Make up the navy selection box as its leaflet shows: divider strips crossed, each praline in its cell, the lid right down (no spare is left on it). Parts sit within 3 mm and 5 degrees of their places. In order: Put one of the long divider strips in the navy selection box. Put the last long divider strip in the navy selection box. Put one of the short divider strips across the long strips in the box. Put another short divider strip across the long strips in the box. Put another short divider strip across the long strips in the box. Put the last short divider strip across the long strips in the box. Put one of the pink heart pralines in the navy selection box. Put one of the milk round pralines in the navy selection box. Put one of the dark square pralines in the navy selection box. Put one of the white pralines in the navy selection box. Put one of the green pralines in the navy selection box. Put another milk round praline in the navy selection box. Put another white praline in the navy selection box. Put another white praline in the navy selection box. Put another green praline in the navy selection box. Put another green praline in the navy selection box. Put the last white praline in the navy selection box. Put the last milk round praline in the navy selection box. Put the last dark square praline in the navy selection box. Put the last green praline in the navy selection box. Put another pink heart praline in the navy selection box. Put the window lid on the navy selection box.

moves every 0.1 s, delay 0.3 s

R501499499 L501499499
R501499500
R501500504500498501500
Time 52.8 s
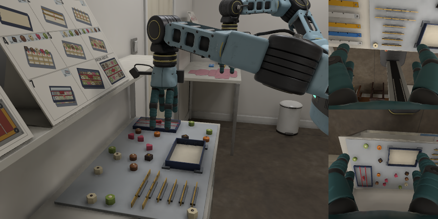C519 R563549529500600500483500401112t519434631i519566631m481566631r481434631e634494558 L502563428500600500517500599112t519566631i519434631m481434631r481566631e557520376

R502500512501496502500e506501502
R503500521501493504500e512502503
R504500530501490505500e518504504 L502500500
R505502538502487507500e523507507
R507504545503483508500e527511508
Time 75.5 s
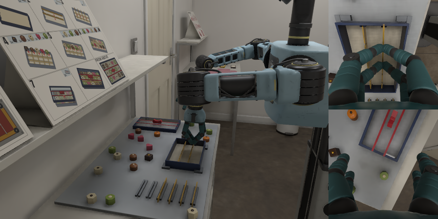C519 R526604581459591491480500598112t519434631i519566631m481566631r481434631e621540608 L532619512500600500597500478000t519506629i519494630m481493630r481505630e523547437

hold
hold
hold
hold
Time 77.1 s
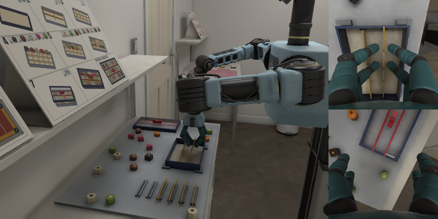C519 R526604581459591491480500598112t519434631i519566631m481566631r481434631e621540608 L532621512503599512597500475014t519515631i519485631m481485631r481515631e522549431

hold
Lt500495500i500505500m500504500r500494500
hold
Lt500495500i500505500
Lt500495500i500505500m500504501r500494500
Lt500495500i500505500m500504501r500494500
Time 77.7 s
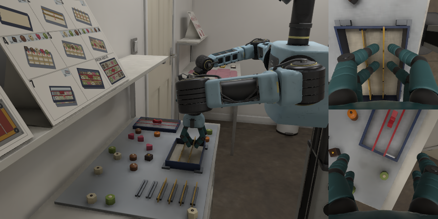C519 R526604581459591491480500598112t519434631i519566631m481566631r481434631e621540608 L532622512503599513597500476013t519514631i519486631m481486631r481514631e522550430

Lt500495500i500505500m500504500
Lt500499499i500502499m500502499r500498499
Lt500494497i500510495m500510495r500490495
Lt500489494i500518490m500518491r500482490
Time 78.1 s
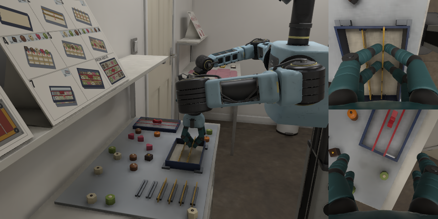C519 R526604581459591491480500598112t519434631i519566631m481566631r481434631e621540608 L532622512503599513597500476000t519508631i519491631m481490631r481507632e522550430

Lt500485492i500522487m500522487r500478486
Lr500478487
Li500521488m500521488r500479488
L501499499
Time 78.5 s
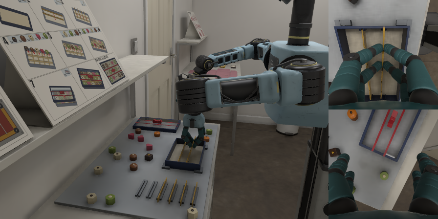C519 R526604581459591491480500598112t519434631i519566631m481566631r481434631e621540608 L532622512503599513597500476000t519507631i519493631m481492631r481506631e522550430

L501498499t500487493
L501496499498500501500
L501494499495500502500
L501493500493500502500
L501493500492499502500
L501494499492499502500
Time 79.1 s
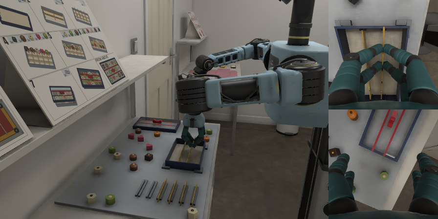C519 R526604581459591491480500598112t519434631i519566631m481566631r481434631e621540608 L532621512503599512597500476000t519506630i519493631m481492631r481505631e522550431

L501496498494499502500
L501498497496499501500
hold
hold
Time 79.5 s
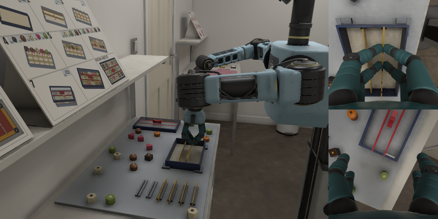C519 R526604581459591491480500598112t519434631i519566631m481566631r481434631e621540608 L532619512501600504597500476000t519506630i519493631m481492631r481505631e523548436

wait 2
L502499498500498500500
L502500498500497500500
L502502498
L502504498
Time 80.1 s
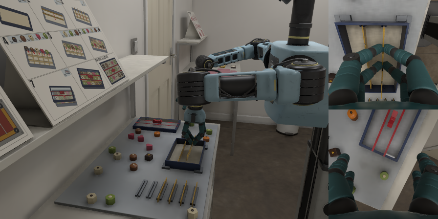C519 R526604581459591491480500598112t519434631i519566631m481566631r481434631e621540608 L532619512500600500597500477000t519506630i519493631m481492631r481505631e523547437

L501506499
L501506499
L501506499
L501506498
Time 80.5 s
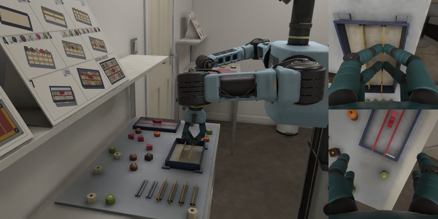C519 R526604581459591491480500598112t519434631i519566631m481566631r481434631e621540608 L532619511500600500598500480000t519506630i519493631m481492631r481505631e523547437

L501506498
L500506499
L500506499
L501506499
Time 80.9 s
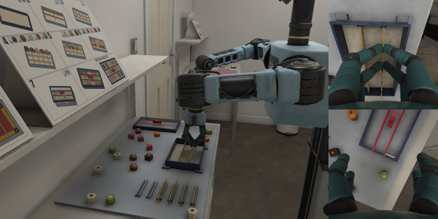C519 R526604581459591491480500598112t519434631i519566631m481566631r481434631e621540608 L532622511500600500598500480000t519506630i519493631m481492631r481505631e523548437

L501506499
L501506499
L501506499
L501506499
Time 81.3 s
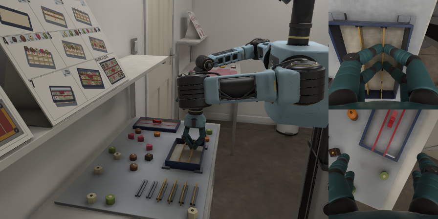C519 R526604581459591491480500598112t519434631i519566631m481566631r481434631e621540608 L532624511500600500598500480000t519506630i519493631m481492631r481505631e523549438

hold
L501502499
hold
hold
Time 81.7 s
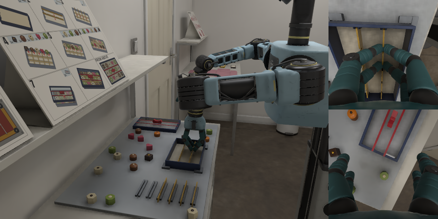C519 R526604581459591491480500598112t519434631i519566631m481566631r481434631e621540608 L532626511500600500598500480000t519506630i519493631m481492631r481505631e523551438

Lt500490496i500516491m500516492r500484491
L501499499t500497499i500506498m500506498r500494498
Lt500501500i500499500m500499500r500501500
L501498498t500503500i500497500m500497500r500503500
L500496498t500505500i500495500m500495500r500505500
L500493498t500507500i500493500m500493500r500509500
L500485495i500495500m500495500r500507500
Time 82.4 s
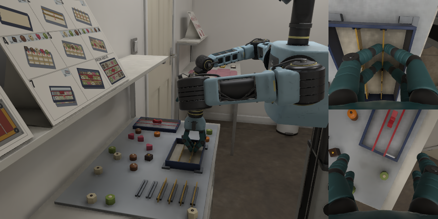C519 R526604581459591491480500598112t519434631i519566631m481566631r481434631e621540608 L532627511500600500598500480000t519508631i519492631m481491631r481507631e524551438

L499478489m500498500
L496476473
L492479457
L490486443500501500500
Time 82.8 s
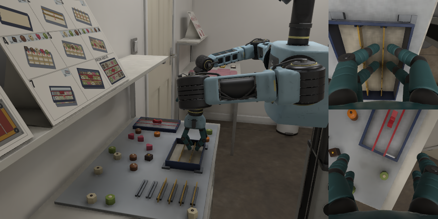C519 R526604581459591491480500598112t519434631i519566631m481566631r481434631e621540608 L532623511500600500598500480013t519514631i519486631m481485631r481514631e523550437

L488491436
L488496433
L488498433
L488500433499501500500e518492439
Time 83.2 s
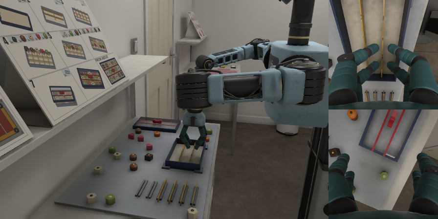C519 R526604581459591491480500598112t519434631i519566631m481566631r481434631e621540608 L529617496499600501598501479014t519515631i519485631m481485631r481515631e521545424

L488500433
L488501433
L488502433
L489504437
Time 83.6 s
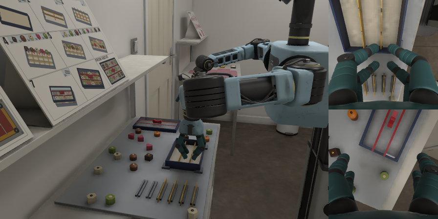C519 R526604581459591491480500598112t519434631i519566631m481566631r481434631e621540608 L525616474499600501598501478014t519515631i519485631m481485631r481515631e525543402

L490506444499501500500
L493510458
L495512472
L498510485
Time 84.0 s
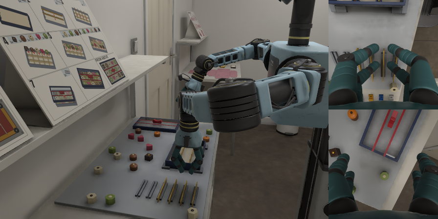C519 R526604581459591491480500598112t519434631i519566631m481566631r481434631e621540608 L521617452499600501598501478014t519515631i519485631m481485631r481515631e537541382

hold
hold
hold
hold
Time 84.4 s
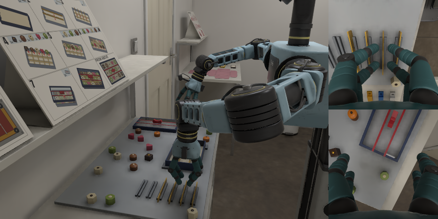C519 R526604581459591491480500598112t519434631i519566631m481566631r481434631e621540608 L519620443499600501597501477014t519515631i519485631m481485631r481515631e544542374

L501507501
L500514502499500499500
L500518502
L500516501
L501511500
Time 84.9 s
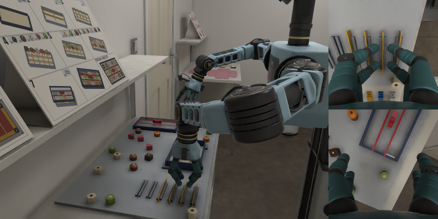C519 R526604581459591491480500598112t519434631i519566631m481566631r481434631e621540608 L519622443499600500597501477014t519515631i519485631m481485631r481515631e544543374

hold
hold
hold
hold
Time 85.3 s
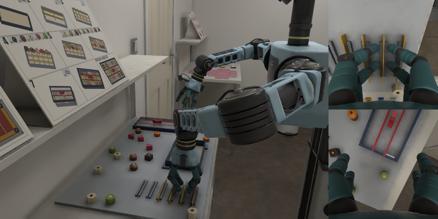C519 R526604581459591491480500598112t519434631i519566631m481566631r481434631e621540608 L519627443500600499597499477014t519515631i519485631m481485631r481515631e542545376

L501500500t500496500i500505500m500505500r500495500
L501501500
Lt500496500m500505500r500495500
Lt500496500i500505500m500505500r500495500
L501500499t500496500i500505500m500505500r500495500
Lt500496500i500505500m500505500r500495500
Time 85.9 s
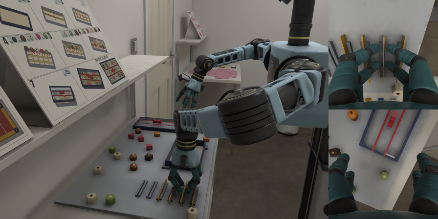C519 R526604581459591491480500598112t519434631i519566631m481566631r481434631e621540608 L519627443500600499597500477008t519512631i519488631m481488631r481512631e542545376

Lt500496500i500505500r500495500
L501499499t500497498i500506497m500506497r500494497
L501494499t500492495i500514492m500514492r500486492
L501487500500499500500t500487493i500521487m500522487r500478487e501493498
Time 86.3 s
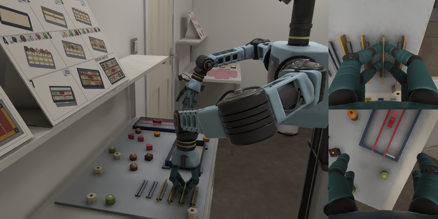C519 R526604581459591491480500598112t519434631i519566631m481566631r481434631e621540608 L519627443500600499597500477000t519508631i519492632m481492632r481508632e542545376

L501477505500496500500t500487493i500521487m500522487r500478487e499489499
L501472511500491500500i500520489m500521488
L501476518500485500500
L501483523500481500500
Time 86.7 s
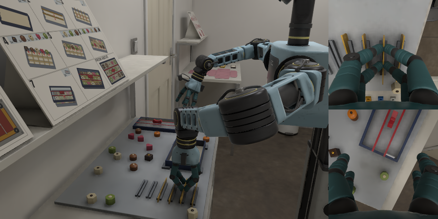C519 R526604581459591491480500598112t519434631i519566631m481566631r481434631e621540608 L519625443500600500597500478000t519507630i519494630m481494631r481507631e542544376

L500490525500478500500t500488494
L500495526500478500500
L500498526500477500500
L501499526501477501500
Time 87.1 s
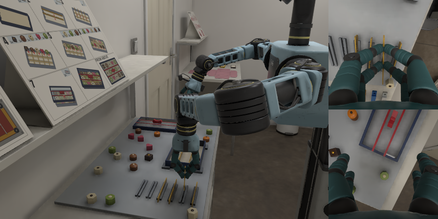C519 R526604581459591491480500598112t519434631i519566631m481566631r481434631e621540608 L519617450500600500600500495000t519507630i519494630m481494631r481507631e540541378

L502500527501477501500
L501500527501478501500
L501500526501478500500
L501499526501478500500
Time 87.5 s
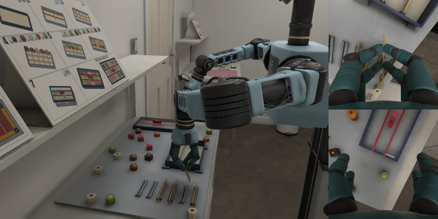C519 R526604581459591491480500598112t519434631i519566631m481566631r481434631e621540608 L519616459500600499597500522000t519507630i519494630m481494631r481507631e534542386

L501499526501478500500e488501526
L501500526500478500500e488499527
L501500526500477500500e489500527
Re498500500 L501500526500477501500e491503525
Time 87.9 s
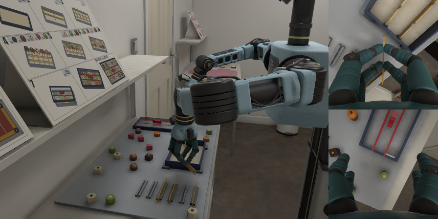C519 R526604581459591491480500598112t519434631i519566631m481566631r481434631e621540608 L519616468500600500588500547000t519507630i519494630m481494631r481507631e529543393

L501499526501477501500
L501499526501478501500
L501500526501478500500
L501499526500478500500
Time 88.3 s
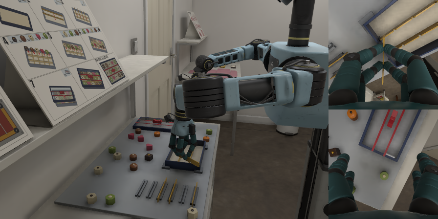C519 R526604581459591491480500598112t519434631i519566631m481566631r481434631e621541608 L519616478500600499572500569000t519507630i519494630m481494631r481507631e525543403

L501499526500478500500
L501500526501478501500
L501501524501479501500
L500502521501481501500
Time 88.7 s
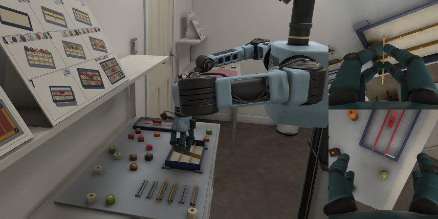C519 R526604581459591491480500598112t519434631i519566631m481566631r481434631e621540608 L519616487500600499551500586000t519507630i519494630m481494631r481507631e523545411

L501504515500486500500
L501506510500490500500
L501506505
hold
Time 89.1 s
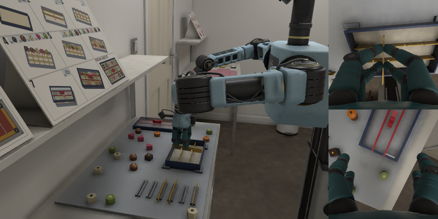C519 R526604581459591491480500598112t519434631i519566631m481566631r481434631e621540608 L519617495500600500529500596000t519507630i519494630m481494631r481507631e522546420

L501501499501500501500
hold
hold
hold
